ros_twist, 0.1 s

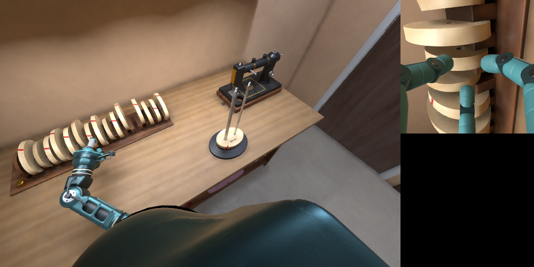R 666 124 86, 87 -18 -46, -28 60 -75, 36, tips 0 -26 153, 23 13 152, -23 13 153. Base. Head -36 54. Camera 88 -42 695, 48 -35 -81, -59 -81 0

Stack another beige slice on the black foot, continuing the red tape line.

twist: {linear: {x: -0.047, y: -0.071, z: -0.030}, angular: {x: 0.00, y: -0.03, z: 0.85}}
gripper: {position: 0.036}
thumb: {thumb_x: 0.000, thumb_y: 0.000, thumb_z: 0.000}
index: {index_x: 0.000, index_y: 0.000, index_z: 0.000}
middle: {middle_x: 0.000, middle_y: 0.000, middle_z: 0.000}
cmd_vel: {linear: {x: 0.000, y: 0.000}, angular: {z: 0.00}}
head: {pan: 0.00, tilt: 0.00}
